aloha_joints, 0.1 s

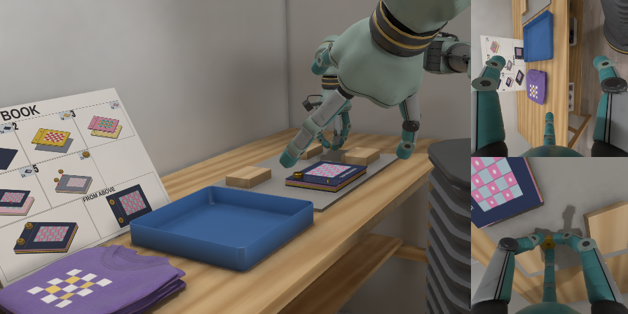R joints 84 87 -81 98 -128 114 -128, 373 -559 61, 1 -1 -100, 19 -98 1, 19, tips 0 -18 146, 13 7 146, -17 10 146. L joints 139 -8 112 116 20 134 33, 405 289 283, 33 -66 -68, -91 -2 -41, 142, tips 0 82 147, 71 -41 147, -71 -41 147. Torso joints 257. Base. Camera 441 946 411, 13 -96 -24, -99 -12 -5
[2.427, -0.148, 1.948, 2.021, 0.342, 2.332, 0.583, 1.00, 0.000, 0.082, 0.147, 0.071, -0.041, 0.147, -0.071, -0.041, 0.147, 1.472, 1.514, -1.411, 1.707, -2.233, 1.989, -2.227, 0.14, 0.000, -0.018, 0.146, 0.013, 0.007, 0.146, -0.017, 0.010, 0.146, 0.257, 0.000, 0.000, 0.000]

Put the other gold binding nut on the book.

[2.426, -0.148, 1.948, 2.021, 0.342, 2.332, 0.584, 1.00, 0.000, 0.082, 0.147, 0.071, -0.041, 0.147, -0.071, -0.041, 0.147, 1.476, 1.463, -1.400, 1.862, -2.234, 2.011, -2.373, 0.03, 0.000, -0.009, 0.143, 0.005, 0.003, 0.141, -0.006, 0.003, 0.140, 0.257, 0.000, 0.000, 0.000]
